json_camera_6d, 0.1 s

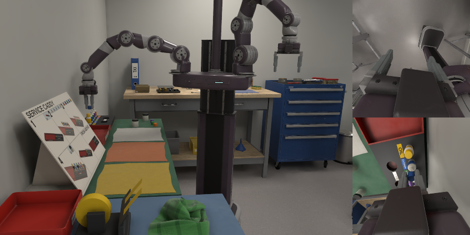R -502 -63 1646, 0 97 23, -99 3 -11, 20. L 525 -227 1348, 0 97 22, -93 -8 35, 94. Base. Camera 431, 1 -97 -22
{"right": {"position": [-0.502, -0.063, 1.646], "rotation": [0.118, 0.226, -0.967, -0.993, 0.028, -0.115], "gripper": 0.020}, "left": {"position": [0.525, -0.227, 1.348], "rotation": [-0.361, 0.208, -0.909, -0.933, -0.082, 0.351], "gripper": 0.094}, "base": [0.000, 0.000, 0.000]}

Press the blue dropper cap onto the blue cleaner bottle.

{"right": {"position": [-0.503, -0.052, 1.648], "rotation": [0.118, 0.226, -0.967, -0.993, 0.020, -0.116], "gripper": 0.000}, "left": {"position": [0.525, -0.227, 1.348], "rotation": [-0.361, 0.209, -0.909, -0.933, -0.082, 0.352], "gripper": 0.094}, "base": [0.000, 0.000, 0.000]}
